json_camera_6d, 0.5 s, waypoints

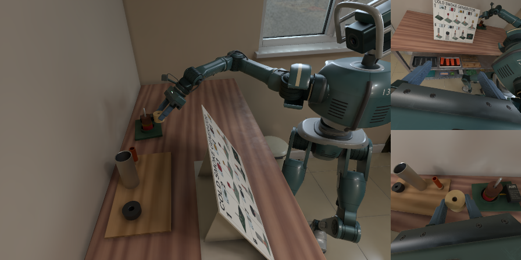R -148 -65 942, -66 73 18, -37 -53 76, 41. L 696 23 467, -80 34 49, 21 -61 77, 110. Base. Camera 644, -5 -81 -58
{"right": {"position": [-0.148, -0.065, 0.942], "rotation": [-0.649, -0.438, -0.622, -0.373, -0.530, 0.762], "gripper": 0.041}, "left": {"position": [0.696, 0.023, 0.467], "rotation": [-0.563, -0.715, -0.415, 0.209, -0.608, 0.766], "gripper": 0.110}, "base": [0.000, 0.000, 0.000]}

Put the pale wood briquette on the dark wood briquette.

{"right": {"position": [-0.160, -0.146, 1.012], "rotation": [-0.696, -0.550, -0.461, -0.074, -0.584, 0.808], "gripper": 0.032}, "left": {"position": [0.696, 0.023, 0.467], "rotation": [-0.563, -0.715, -0.415, 0.209, -0.608, 0.766], "gripper": 0.110}, "base": [0.000, 0.000, 0.000]}
